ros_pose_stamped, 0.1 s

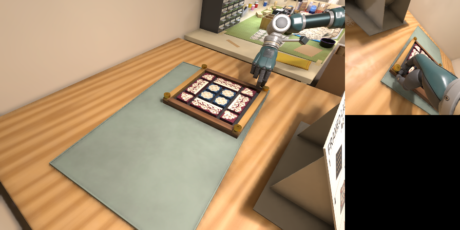R 466 -214 49, 0 5 -100, -12 99 5, 3, tips 22 38 121, 20 54 123, 6 59 123, -10 41 61, -22 41 55. Base. Camera 365 607 522, 40 -63 -66, -83 -56 3
pose: {position: {x: 0.4664, y: -0.2144, z: 0.0491}, orientation: {x: -0.058, y: 0.998, z: 0.024, w: 0.002}}
gripper: {position: 0.0035}
thumb: {thumb_x: 0.0222, thumb_y: 0.0382, thumb_z: 0.1206}
index: {index_x: 0.0202, index_y: 0.0538, index_z: 0.1228}
middle: {middle_x: 0.0059, middle_y: 0.0595, middle_z: 0.1234}
ring: {ring_x: -0.0101, ring_y: 0.0409, ring_z: 0.0607}
little: {little_x: -0.0216, little_y: 0.0406, little_z: 0.0548}
base: {forward: 0.0000, left: 0.0000, turn_left: 0.000}

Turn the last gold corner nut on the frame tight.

pose: {position: {x: 0.4613, y: -0.2120, z: 0.0482}, orientation: {x: -0.106, y: 0.994, z: 0.023, w: -0.004}}
gripper: {position: 0.0370}
thumb: {thumb_x: 0.0162, thumb_y: 0.0212, thumb_z: 0.1236}
index: {index_x: 0.0232, index_y: 0.0768, index_z: 0.1268}
middle: {middle_x: 0.0066, middle_y: 0.0709, middle_z: 0.1257}
ring: {ring_x: -0.0102, ring_y: 0.0407, ring_z: 0.0631}
little: {little_x: -0.0218, little_y: 0.0405, little_z: 0.0564}
